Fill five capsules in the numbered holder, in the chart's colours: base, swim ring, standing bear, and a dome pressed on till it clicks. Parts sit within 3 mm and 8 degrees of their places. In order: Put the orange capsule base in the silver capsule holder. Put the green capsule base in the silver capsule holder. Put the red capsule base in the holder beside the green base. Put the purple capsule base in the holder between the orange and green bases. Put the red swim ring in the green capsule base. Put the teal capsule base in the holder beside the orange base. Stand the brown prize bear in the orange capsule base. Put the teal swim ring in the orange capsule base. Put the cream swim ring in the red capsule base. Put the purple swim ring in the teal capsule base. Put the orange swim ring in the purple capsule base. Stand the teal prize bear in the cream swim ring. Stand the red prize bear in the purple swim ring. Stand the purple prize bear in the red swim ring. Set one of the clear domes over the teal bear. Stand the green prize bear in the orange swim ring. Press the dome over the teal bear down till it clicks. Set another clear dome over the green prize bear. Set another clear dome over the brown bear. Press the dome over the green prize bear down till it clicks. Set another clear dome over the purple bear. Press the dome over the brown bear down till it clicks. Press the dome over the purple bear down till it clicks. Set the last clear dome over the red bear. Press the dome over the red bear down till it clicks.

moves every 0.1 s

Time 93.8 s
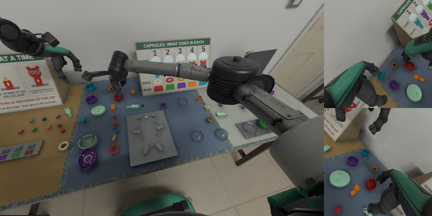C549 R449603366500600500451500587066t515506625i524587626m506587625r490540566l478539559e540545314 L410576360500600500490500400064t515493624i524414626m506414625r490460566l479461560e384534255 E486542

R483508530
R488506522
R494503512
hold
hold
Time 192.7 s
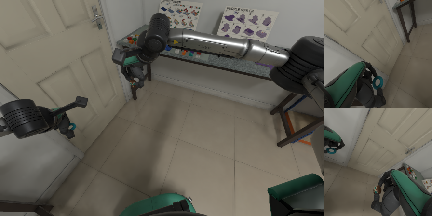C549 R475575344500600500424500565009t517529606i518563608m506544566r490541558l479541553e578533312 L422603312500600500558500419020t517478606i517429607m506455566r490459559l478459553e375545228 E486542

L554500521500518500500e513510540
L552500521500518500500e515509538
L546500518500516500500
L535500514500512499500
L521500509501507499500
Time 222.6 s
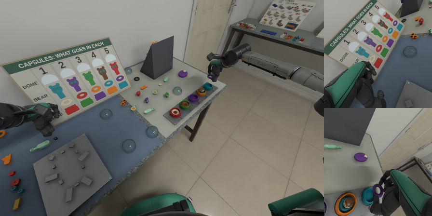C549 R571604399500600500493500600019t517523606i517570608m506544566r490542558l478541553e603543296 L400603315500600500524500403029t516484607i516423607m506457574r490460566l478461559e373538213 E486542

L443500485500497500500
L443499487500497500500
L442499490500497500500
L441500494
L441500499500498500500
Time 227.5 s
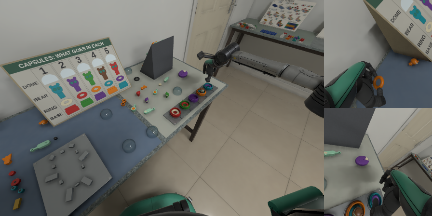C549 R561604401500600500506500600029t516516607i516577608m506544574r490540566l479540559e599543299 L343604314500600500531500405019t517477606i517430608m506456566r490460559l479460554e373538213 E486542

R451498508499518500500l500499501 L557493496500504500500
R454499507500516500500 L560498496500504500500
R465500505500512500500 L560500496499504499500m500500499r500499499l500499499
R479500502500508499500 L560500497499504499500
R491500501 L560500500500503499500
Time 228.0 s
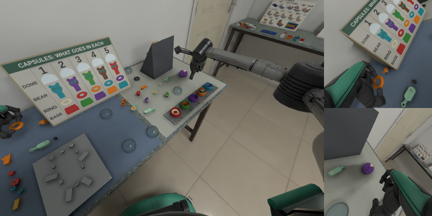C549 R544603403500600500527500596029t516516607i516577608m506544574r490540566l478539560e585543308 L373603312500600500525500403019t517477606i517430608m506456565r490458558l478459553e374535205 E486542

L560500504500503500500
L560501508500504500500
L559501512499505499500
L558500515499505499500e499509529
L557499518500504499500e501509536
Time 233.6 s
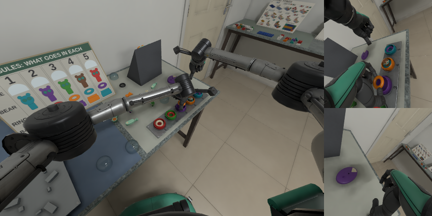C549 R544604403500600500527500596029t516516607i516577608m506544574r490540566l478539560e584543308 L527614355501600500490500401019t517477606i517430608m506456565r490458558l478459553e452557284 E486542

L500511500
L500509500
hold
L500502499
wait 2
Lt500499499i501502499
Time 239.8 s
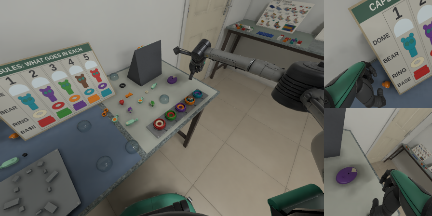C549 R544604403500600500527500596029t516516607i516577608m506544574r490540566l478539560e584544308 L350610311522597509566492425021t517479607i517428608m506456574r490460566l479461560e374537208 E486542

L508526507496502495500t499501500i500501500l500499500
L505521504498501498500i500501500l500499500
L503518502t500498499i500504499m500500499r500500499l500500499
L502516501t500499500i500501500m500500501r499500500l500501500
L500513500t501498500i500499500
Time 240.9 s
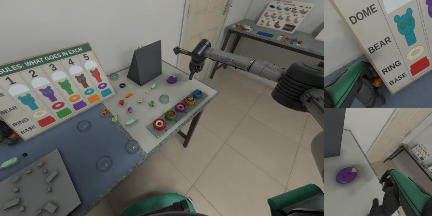C549 R544604403500600500527500596029t516516607i516577608m506544574r490540566l478539560e584544308 L353623313527596505564486424019t517477606i517429607m506456575r490460566l479461560e374542214 E486542

hold
hold
Li500505500
Li500505500
Lt501499500i501505500
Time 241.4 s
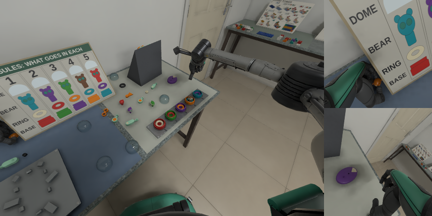C549 R544604403500600500527500596029t516516607i516577608m506544574r490540566l478539560e584544308 L353623313527596505564486424011t517472607i518436608m506456575r490460566l479461560e374542214 E486542

Lt500501499i500501499m500500499r500500499
Lt500498498i500502498m500500497r500500497l500499498
L499496498l501500497
L495489494t500496499i500504499m500500497r500500497
L492485491500498500500m500500497r500500497l501499497
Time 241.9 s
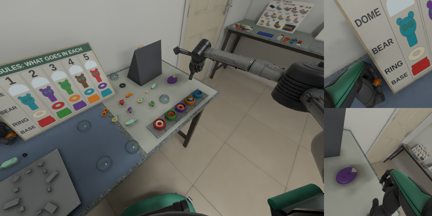C549 R544604403500600500527500596029t516516607i516577608m506544574r490540566l478539560e584543308 L351621311526596505564486424010t517471606i518436608m506456571r490460563l479461557e374541213 E486542

L492488489500494499500m500500497r500500497l500500498
L493493490500489499500m500500497r500500497l500500498
L493496490500486500500i501504498m500500497r500499498l500499498
L494498490500485500500
L494499489500485500500m500499498r499499499
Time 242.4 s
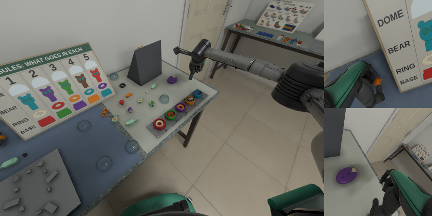C549 R544604403500600500527500596029t516516607i516577608m506544574r490540566l478539560e584544308 L348618307526596510577486437009t517470606i518436608m506456567r491459560l479460554e374538208 E486542

L494499489500485500500
L494499490500485500500r499499499l500500499
L494499490500485500500
L494499490500485500500
L494499489500485500500
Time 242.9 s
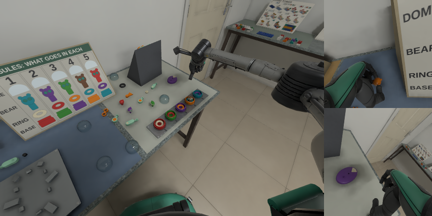C549 R544604403500600500527500596029t516516607i516577608m506544574r490540566l478539560e584544308 L344618301522596517592486462010t517470606i518436608m506455566r490459559l478459553e374536205 E486542

L494499489500485500500
L495499489500484500500
L495499490500484500500
L495500491500485500500
L496500493500486500500
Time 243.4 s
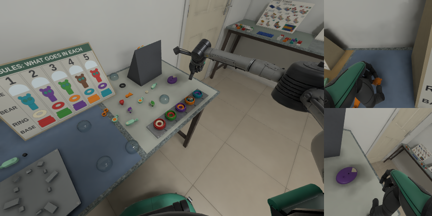C549 R544604403500600500527500596029t516516607i516577608m506544574r490540566l478539560e584544308 L341617297517596522598486486010t517470606i518436608m506455566r490458559l478459553e374536204 E486542

L497503495499489500500
L497508495499494500500
L498509495
L499505497500499500500
hold
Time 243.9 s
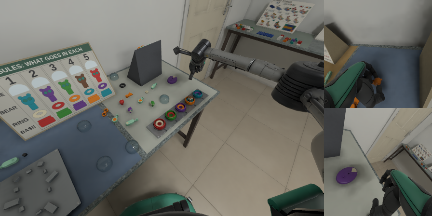C549 R544604403501600500527500596029t516516607i516577608m506544574r490540566l478539560e584544308 L340620295514596523599486497010t517470606i518436608m506455566r490458559l478459553e374536205 E486542

L500500500
hold
L500502500
L500505500
L500507500
L500506500
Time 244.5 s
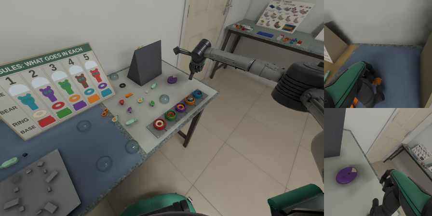C549 R544604403500600500527500596029t516516607i516577608m506544574r490540566l478539560e584544308 L340623295514596523599486497010t517470606i518436608m506455566r490458559l478459553e374537205 E486542

L500503500
L500501500
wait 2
Lt500499500i500503499
Lt500499500i500501500
Lt500501500i500499500
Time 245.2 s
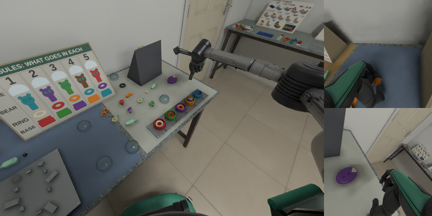C549 R544604403500600500527500596029t516516607i516577608m506544574r490540566l478539560e584544308 L340623295514596523599486497010t517470606i517436608m506455566r490458559l478459553e374537206 E486542

Lt500502500i500498500
Lt500503499i500498499
Lt500503500i500497500
Lt499508501i499492499m500501503r500500502l500500502
Lt499506501i499493500m500501505r500502503
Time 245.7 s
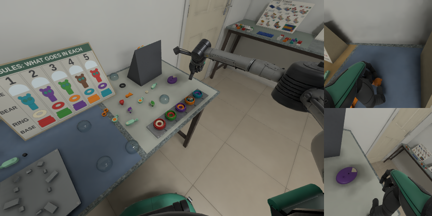C549 R544604403500600500527500596029t516516607i516577608m506544574r490540566l478539560e584544308 L340623295514596523599486497017t517475606i517431608m506456566r490459559l478459553e374537206 E486542

Lm500500506r501503504l501502503
Li500499500m500500505r500502503l501502503
L500495500r500500502l501501503
L500486500m500500502r500500502
L500480500498501501500m500500501r500500502l500500502
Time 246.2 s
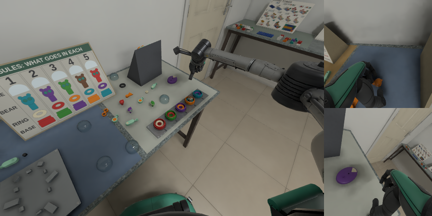C549 R544604403501600500527500596029t516516607i516577608m506544574r490540566l478539560e584543308 L340621295514596523599486497023t517479607i517426608m506456573r490461564l479461557e374537205 E486542

L500482499495504502500r500500502l500500502
L500489499491506504500r500499501
L500494501489507505500r500499501
L501496502488507505500
L501497502488507505500
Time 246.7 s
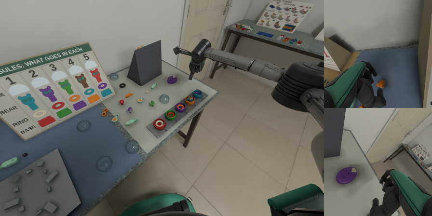C549 R544604403501600500527500596029t516516607i516577608m506544574r490540566l478539560e584544308 L340615294509599508599492489023t516479607i517426608m506456574r490460566l479461559e374537207 E486542

L500498501488507506500
L500498501488507506500
L500497501488507505500
L501497501488507505500
L501498501488507506500
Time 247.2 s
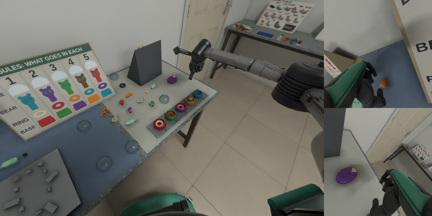C549 R544604403501600500527500596029t516516607i516577608m506544574r490540566l478539560e584544308 L339614294499599486597498478023t516479607i517426608m506456574r490460566l479461559e373540213 E486542

L501499501488507506500
L501499500488507505500
L501498500488507505500e500502512
L501498501488507505500
L500498501488507506500
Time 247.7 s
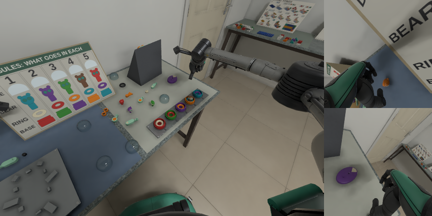C549 R544603403501600500527500596029t516516607i516577608m506544574r490540566l478539560e584544308 L339613294488594468594501467023t516479607i517426608m506456574r490460566l479461559e374542219 E486542

L500499500487507506500
L501499500488508505500
L501499500488508505500
L501499500488507505500
L500499500489506505500
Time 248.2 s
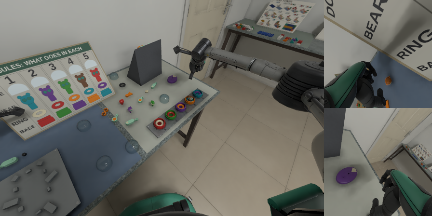C549 R544603403500600500527500596029t516516607i516577608m506544574r490540566l478539560e584543308 L339612293473582450588501453023t516479607i517426608m506456574r490460566l479461559e374544224 E486542

L500499500491505504500
L500500500494503503500
L501500500
hold
hold
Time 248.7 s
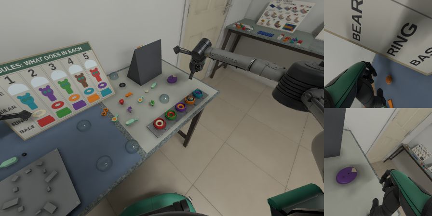C549 R544603403500600500527500596029t516516607i516577608m506544574r490540566l478539560e584543308 L339611293467576444586500449023t516479607i517426608m506456574r490460566l479461559e375545226 E486542

hold
L499508500501500499500
L499515500502500499500
L499519500503500499500
L499518500502500499500
L499516500501500499500
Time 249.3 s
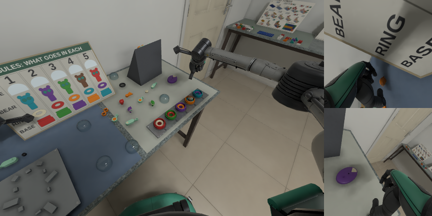C549 R544603403500600500527500596029t516516607i516577608m506544574r490540566l478539560e584543308 L338618293468578447586500449023t516479607i517426608m506456574r490460566l479461559e375547226 E486542

L500512500
L500507500
hold
hold
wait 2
Lt500497500i500503500
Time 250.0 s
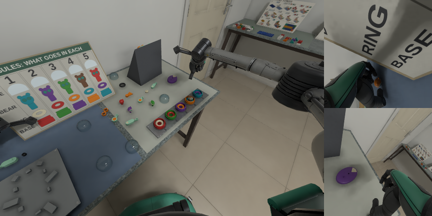C549 R544603403500600500527500596029t516516607i516577608m506544574r490540566l478539560e584543308 L338622293469579447586500449023t517479607i517426608m506456574r490460566l479461559e376548227 E486542

Lt500495500i500505500
Li500505500
Lt501497500i501505500
Li501505500
Lt501499500i501505500
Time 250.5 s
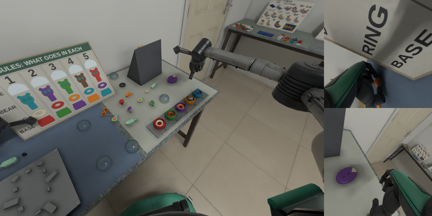C549 R544603403500600500527500596029t516516607i516577608m506544574r490540566l478539560e584543308 L338622293469579447586500449014t517474607i518434608m506456574r490460566l479461559e376548227 E486542

Lt500498500i500505500
Lt500497500i500505500
Lt500499500i500501500
Lt500499499i500502499m500500499r500500499
L500498500t500497498i501503498m500500497r500500497l501500497
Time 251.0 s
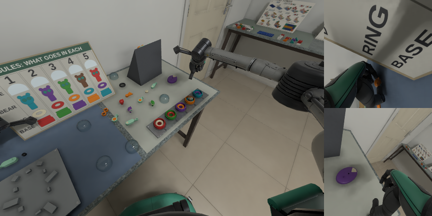C549 R544603403500600500527500596029t516516607i516577608m506544574r490540566l478539560e584543308 L338622293469579447586500449011t517473607i518437608m506456573r490460565l479461559e376548227 E486542

L500490500t500496498i501505498
L501481500501500500500m500500497r500500497
L502476501503499499500m500500497r500500497l500500498
L504477503506498498500m500500497l500500498
L503484503510498496500m500500497r500499497l500499498
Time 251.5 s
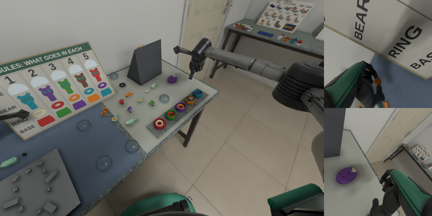C549 R544603403500600500527500596029t516516607i516577608m506544574r490540566l478539560e584543308 L339613294470581450587501450009t517471606i518437608m506456569r490460561l479461555e375545224 E486542

L503492503512498495500
L502496501513497495500m500500497l500499498
L502497502514496495500
L503498502515496495500r499499499l500499499
L503499503514497495500
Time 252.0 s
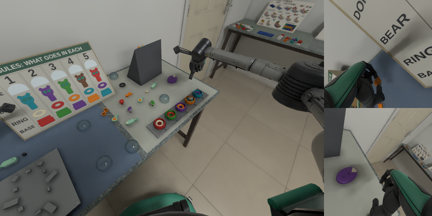C549 R544603403500600500527500596029t516516607i516577608m506544574r490540566l478539560e584543308 L341611296481594471590505456009t517471606i518437608m506456565r490459559l478459553e374542217 E486542

L503499503514497495500
L503499503514497494500
L503499502514497494500
L503498502514497495500
L504499503514497495500
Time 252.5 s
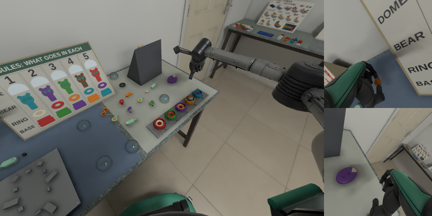C549 R544603403500600500527500596029t516516607i516577608m506544574r490540566l478539560e584543308 L343611298491599494593506463009t517471606i518437608m506456565r490459559l478459553e373538210 E486542

L504499503514497495500
L504499503514497495500
L503499502514497495500
L503500502514496495500
L503500502514496495500
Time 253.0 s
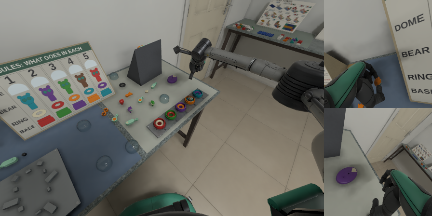C549 R544603403500600500527500596029t516516607i516577608m506544574r490540566l478539560e584543308 L345611301499598518595506470009t517471606i518437608m506456565r490459559l478459553e374535204 E486542

L504500503514497495500
L504500503514497495500
L504500503514497495500
L504500503514497495500
L503501502514497495500
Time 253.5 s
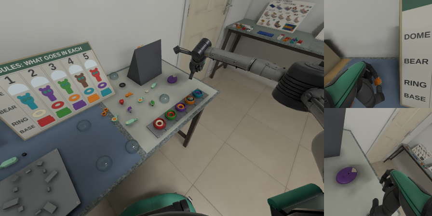C549 R544603403500600500527500596029t516516607i516577608m506544574r490540566l478539560e584543308 L347611303506592539597504476009t517471606i518437608m506456565r490459559l478459553e375533200 E486542

L503501502514497495500
L502501501514497495500
L502502501514497495500t501499500i501505497r500499499
L503504502512497496500
L504507503508498497500
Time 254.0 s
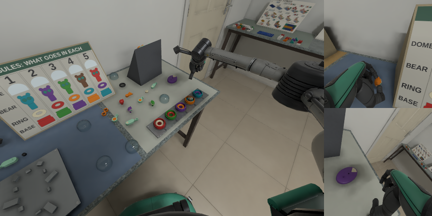C549 R544603403500600500527500596029t516516607i516577608m506544574r490540566l478539560e584543308 L349612305510578561598501482009t518471607i518437608m506456565r490458558l478459553e375532198 E486542

L503512503504499498500
L501515502
L500511500
hold
hold
hold
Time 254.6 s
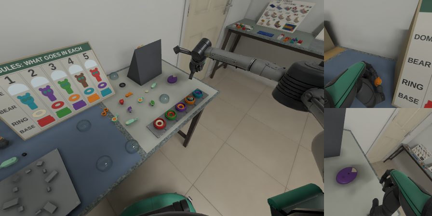C549 R544603403500600500527500596029t516516607i516577608m506544574r490540566l478539560e584543308 L350617305511577563599500483009t518471607i518437608m506456565r490458558l478459553e375534200 E486542

hold
hold
L500502500500498501500
L500504500500497502500
L501505500500496503500
L500505500500496503500
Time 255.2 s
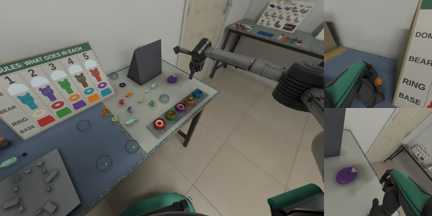C549 R544603403500600500527500596029t516516607i516577608m506544574r490540566l478539560e584543308 L349618305506577563599503487009t518471607i518437608m506456565r490458558l478459553e375535201 E486542

L501505500
L500505500
L500503500
L500502500
Lt499499499
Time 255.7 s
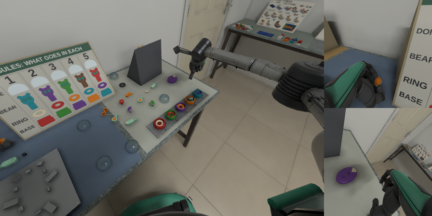C549 R544603403500600500527500596029t516516607i516577608m506544574r490540566l478539560e584543308 L349620306505577563599504488009t519471607i518437607m506456565r490458558l478459553e374536202 E486542

hold
Li501504498
Li500501500
Lt500501500i500499500
Lt500502500
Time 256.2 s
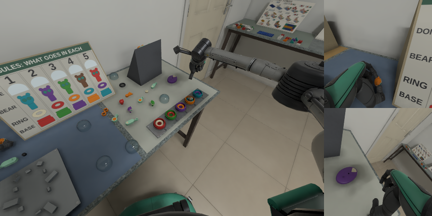C549 R544603403500600500527500596029t516516607i516577608m506544574r490540566l478539560e584543308 L349620306505577563599504488011t518472606i518436608m506456565r490458558l478459553e374537202 E486542

Li500499500
Lt500503500i500498500
Lt499506501i499493500m500500501r500500501l500500501
Lt499507500i499491500m500500505r500500502l500500502
Lt499505500i499493500m500500506l501502505
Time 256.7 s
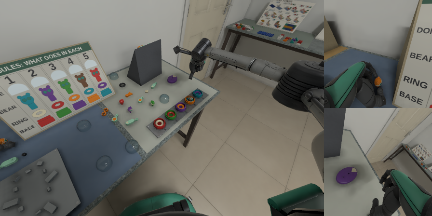C549 R544603403500600500527500596029t516516607i516577608m506544574r490540566l478539560e584543308 L350620306505577563599503488022t518479607i517428608m506456568r490458559l478459554e374537202 E486542

Lt499502499m500500506r500502504
L500498499m500500504r500502504
L500490498t499500500m500500503r500501504l500500502
L499480496499500500500r500501503l500500502
L499474495497501501500r500500502
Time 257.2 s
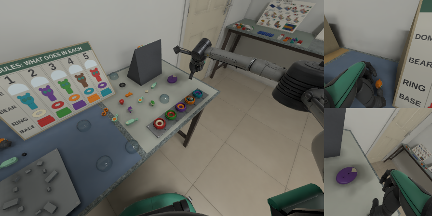C549 R544603403501600500527500596029t516516607i516577608m506544574r490540566l478539560e584543308 L349615304505578563599504488023t516480606i517426608m506456574r490460565l478461559e375535200 E486542

L498474495494502501500r500500502
L498480497491504502500
L497488499488506503500
L497492500487507503500
L497493501487507503500
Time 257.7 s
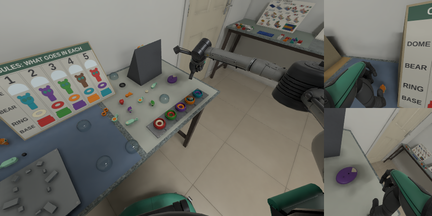C549 R544603403500600500527500596029t516516607i516577608m506544574r490540566l478539560e584543308 L348608303506587549598505480023t516480606i517426608m506456574r490460566l479461560e375531197 E486542

L498493501486506503500
L498493500486506503500
L498493500486507503500
L498493500487507503500
L497493500487507503500
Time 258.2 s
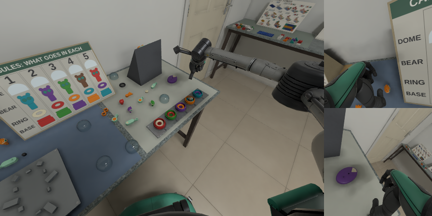C549 R544603403500600500527500596029t516516607i516577608m506544574r490540566l478539560e584543308 L347605302505596527595504468023t516480606i517426608m506456574r490460566l479461560e375532200 E486542

L497494500486506504500
L498494501486506504500
L498494501487506503500
L498494500489506502500
L498496499492504502500
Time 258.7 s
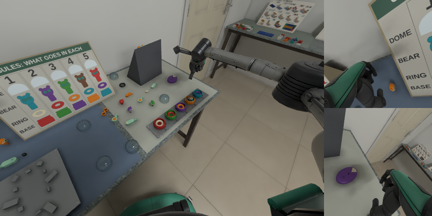C549 R544603403501600500527500596029t516516607i516577608m506544574r490540566l478539560e584543308 L345602301501600502590500456023t516480606i517426608m506456574r490460566l479461560e374535205 E486542

L499498500496502502500
hold
hold
L500499500500500500500
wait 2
R491500496t500502500i500497500 L499500494500503500500
R480500491i500498499 L497500488500507500500
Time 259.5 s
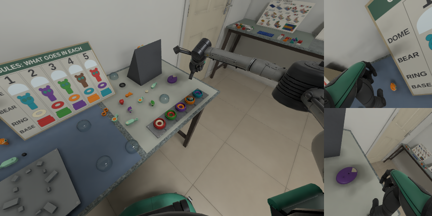C549 R543603403500600500527500596029t516516607i516577608m506544574r490540566l478539560e584543308 L345602301500600500589500454023t516480606i517426608m506456574r490460566l479461560e374535205 E486542

R465499484t500504500i500496499m500500498r500501498l501501498 L494500478500512500500
R456499480i500499500m500500501r500501500l501500500 L493500472500516500500
R449499478t500502499i500498500m500500499l500500499 L492500468500518500500
R448499477m500500501r500500501l500500501 L493501468500519500500
R447500477i500498500 L493501467500519500500
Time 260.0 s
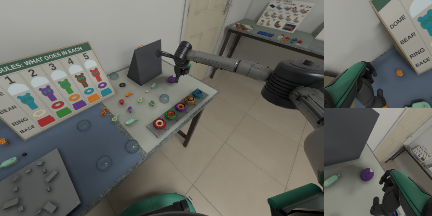C549 R521603393501600500527500596023t516520606i516573607m506544573r490541566l479539559e577544311 L342602288500600500573500432023t516480606i517426608m506456574r490460566l479461560e377525192 E486542

R447500477t501502500i501496499m500500498r500500498l500501498 L492501467500519500500
R447500477t501500500i500501500m500500501r500500501l500500501 L492500467500519499500
R447500477m500500501r500500501l500500501 L491500467500519499500
R447500477l500500501 L491500467500519500500
R448500477l501500500 L491500467499519501500
